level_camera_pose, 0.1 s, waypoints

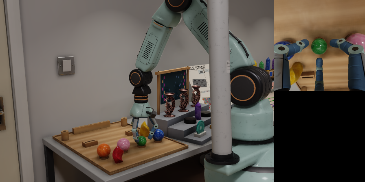R 11 416 1206, -1 100 0, -100 -1 -3, 56, tips 0 -36 146, 31 18 147, -31 18 146. Base. Camera 469, 0 18 98, 100 2 0
R503604552499600500400499497056t500500500i500500500m500500500 B500500500

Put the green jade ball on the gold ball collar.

R503608551500600500400500497055
